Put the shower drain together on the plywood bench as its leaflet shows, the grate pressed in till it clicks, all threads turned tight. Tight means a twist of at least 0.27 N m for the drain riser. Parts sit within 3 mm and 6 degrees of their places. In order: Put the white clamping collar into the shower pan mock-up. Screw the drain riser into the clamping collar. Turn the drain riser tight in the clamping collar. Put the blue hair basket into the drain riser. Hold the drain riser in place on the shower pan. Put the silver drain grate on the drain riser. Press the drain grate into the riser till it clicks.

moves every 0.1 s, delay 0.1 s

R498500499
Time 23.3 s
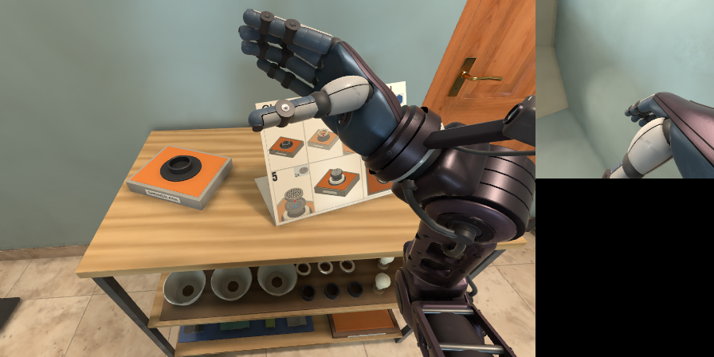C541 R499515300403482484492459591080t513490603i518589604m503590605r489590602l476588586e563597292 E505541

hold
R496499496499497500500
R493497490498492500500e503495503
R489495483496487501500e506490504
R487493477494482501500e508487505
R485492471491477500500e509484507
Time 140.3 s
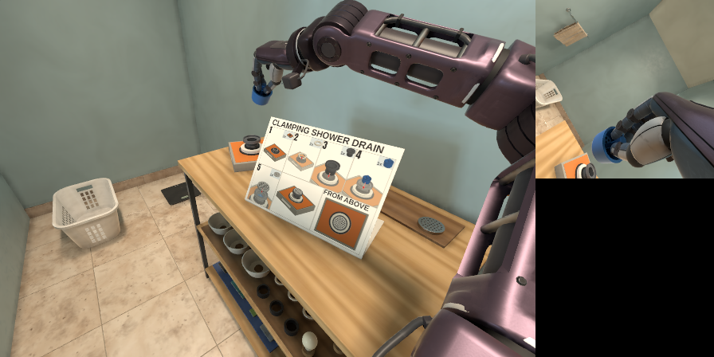C531 R499525384482580558431448550002t513531604i521545605m505548605r492536547l482535543e573520307 E459531

B572508455
B574509453
B576509451
B576509451
Ri498493497m500492496 B576509452
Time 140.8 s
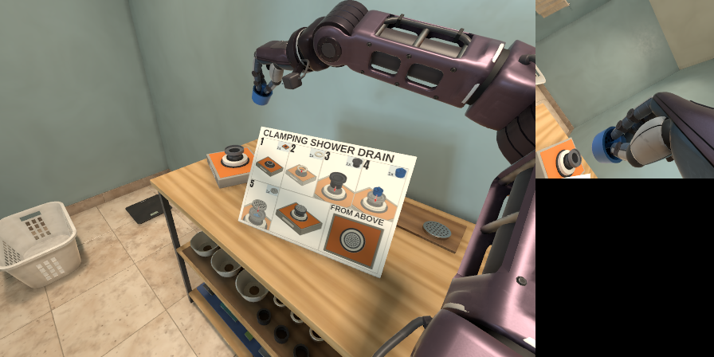C532 R500525384482580557431448550002t513531604i521545605m505548605r492536547l482535543e574520307 E459531

B576509453
B575509453
B572508454
B569508456
B566508458
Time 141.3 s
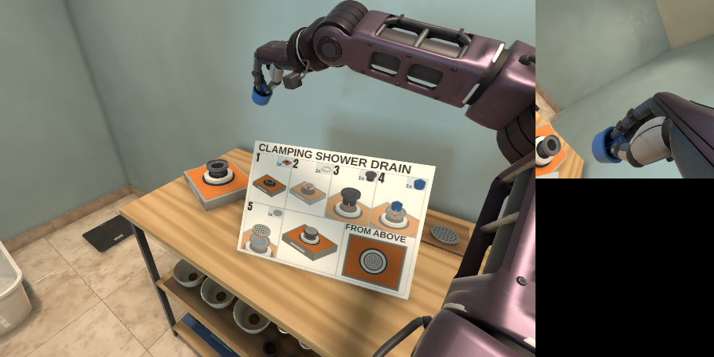C532 R500526384482580557431448550002t513531604i521545605m505548605r492536547l482535543e574520307 E459531

B562508461
B557507464
B552507468
B545506472
B540505475
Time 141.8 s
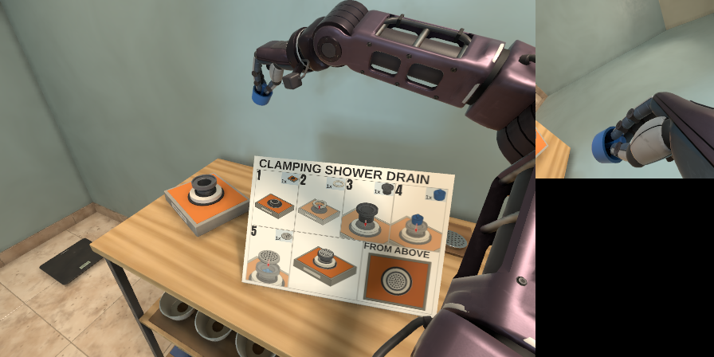C532 R500526384482580557431448550002t513531604i521545605m505548605r492536547l482535543e574520306 E459531

B532504479
B525504484
B518503488
B511502493
hold
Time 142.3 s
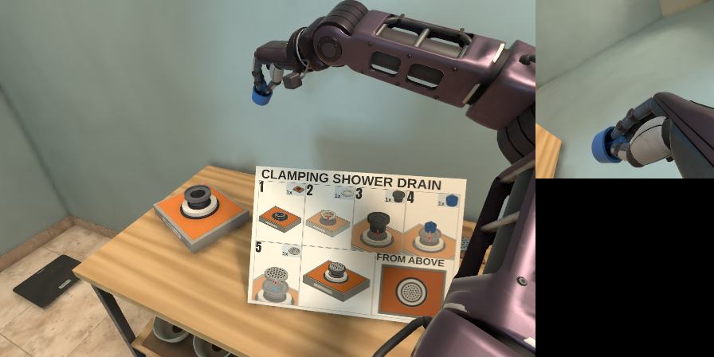C532 R500526384482580557431448550002t513531604i521545605m505548605r492536547l482535543e574520306 E459531

hold
hold
hold
hold
hold
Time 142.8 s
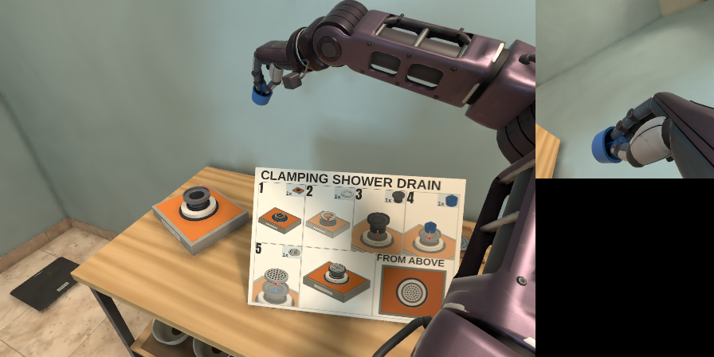C532 R499525384482580557431448550002t513531604i521545605m505548605r492536547l482535543e573520307 E459531

Re501508505
Re502517511
R499500499e502523514
Re500523514
Re499521513
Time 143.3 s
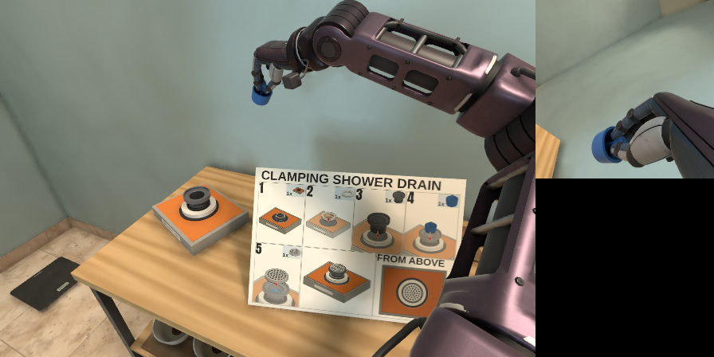C532 R499526384482580557431448550002t513531604i521545605m505548605r492536547l482535543e574525310 E459531

Re499519511
Re498517510
Re497517510
hold
hold
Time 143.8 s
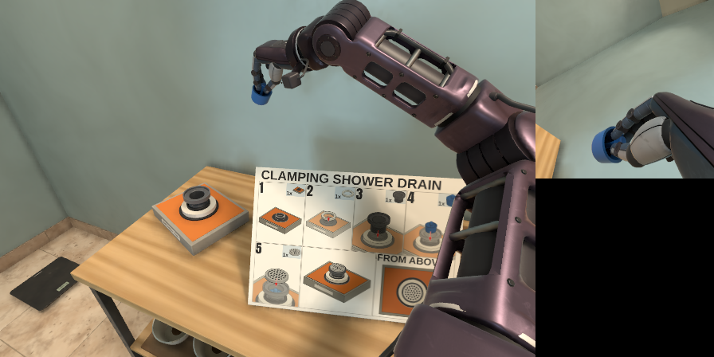C532 R499525384482580557431448550002t513531604i521545605m505548605r492536547l482535543e573534316 E459531

hold
Rt501515495i498495498m499492497
hold
hold
hold
